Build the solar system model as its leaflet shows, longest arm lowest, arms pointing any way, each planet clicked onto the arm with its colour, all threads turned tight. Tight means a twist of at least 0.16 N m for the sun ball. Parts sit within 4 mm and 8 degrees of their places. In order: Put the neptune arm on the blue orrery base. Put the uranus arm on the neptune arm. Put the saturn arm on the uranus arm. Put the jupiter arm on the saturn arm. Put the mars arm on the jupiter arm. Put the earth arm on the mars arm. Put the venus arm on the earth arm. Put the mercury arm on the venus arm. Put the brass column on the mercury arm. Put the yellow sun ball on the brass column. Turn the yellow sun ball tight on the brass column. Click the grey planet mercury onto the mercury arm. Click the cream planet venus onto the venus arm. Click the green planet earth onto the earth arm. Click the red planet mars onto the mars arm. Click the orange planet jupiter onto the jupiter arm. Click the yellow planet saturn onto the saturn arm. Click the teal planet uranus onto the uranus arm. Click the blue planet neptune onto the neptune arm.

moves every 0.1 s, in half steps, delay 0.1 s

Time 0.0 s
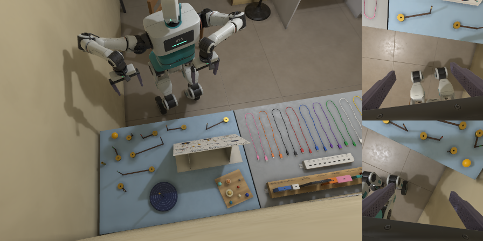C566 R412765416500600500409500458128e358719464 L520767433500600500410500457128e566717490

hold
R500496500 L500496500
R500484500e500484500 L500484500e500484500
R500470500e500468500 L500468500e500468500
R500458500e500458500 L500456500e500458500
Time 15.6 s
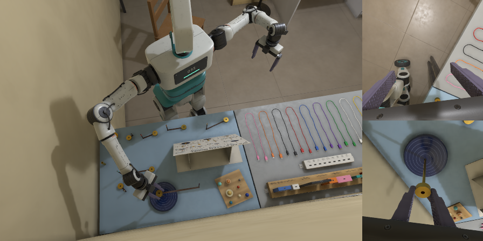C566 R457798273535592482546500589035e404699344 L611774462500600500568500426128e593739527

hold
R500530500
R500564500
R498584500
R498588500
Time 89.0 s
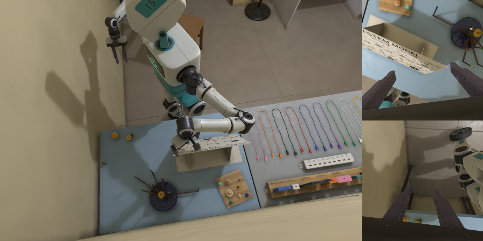C566 R382797492502592461600500505052e426727578 L494761328500600500426500433128e559727344

E501500
E515500
E543500
E577500
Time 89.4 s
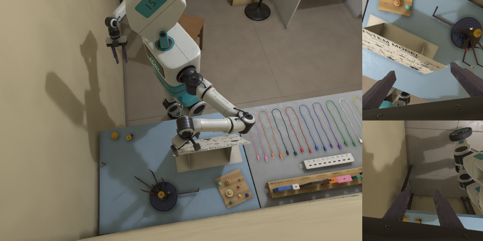C566 R382797492502592461600500505052e426727578 L494761328500600500426500433128e559727344

E607500
E625500
E629500
E617500
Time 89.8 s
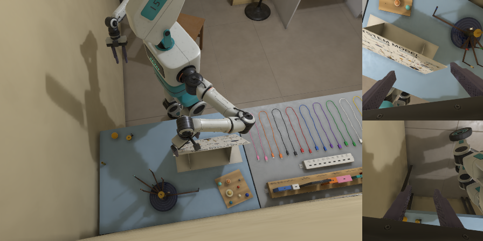C566 R382797492502592461600500505052e426727578 L494761328500600500426500433128e559727344

E590500
E554500
hold
hold
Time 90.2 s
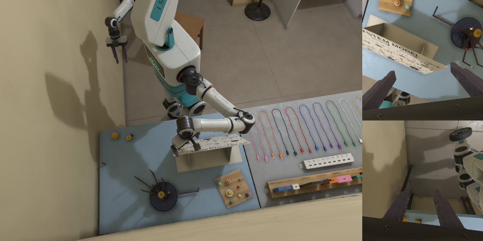C566 R382797492502592461600500505052e426727578 L494761328500600500426500433128e559727344

hold
hold
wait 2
R491482523510500501500 L473518510500508500500e490492492
R482464550517500501500 L444538524500518500500e473490477
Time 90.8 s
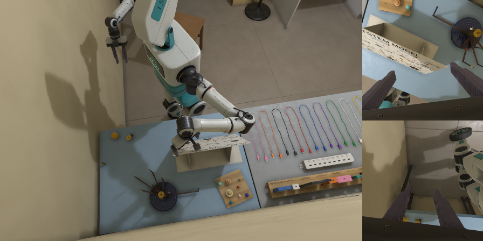C566 R382797492502592462600500505052e426727578 L493762328500600500425500433128e558726343

R475450568524500501500 L423550532500526500500
R469438582532500501500 L411556535500528500500
R467434585534500502500 L408560538500530500500
R468436584533500500500 L408562538501530502500
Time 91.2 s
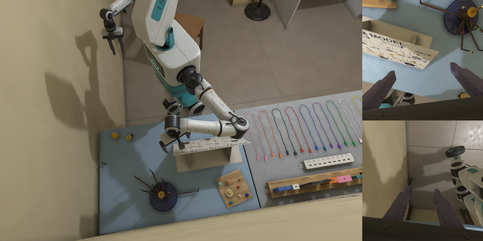C566 R376784508500598481600501505052e424726577 L475773335501600500414501449128e545728333

R474448571529500501500e470504493 L408560538501530502500
R480462551522500500500 L408560538499530503500
R488480526 L407560536499530503500
R496494509504500500500 L407560536501530502500e398530477
